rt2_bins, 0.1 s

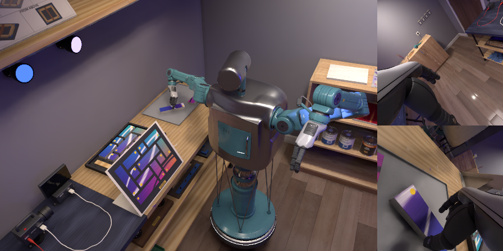R -103 -657 47, 27 -20 -94, 61 79 0, 40, tips 15 9 124, 15 84 126, 6 44 74. L 386 416 510, 0 0 -100, -100 0 0, 96, tips 15 12 123, 21 -106 124, 4 -106 125. Base. Camera 1155 610 1271, -58 -52 -63, -61 79 -9

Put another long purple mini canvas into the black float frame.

0 129 128 125 128 128 128 150 128 128 128 128 128 128 128 128 128 128 128 128 128 128 128 0 128 128 128 128 128 128 128 128 128 128 128 128
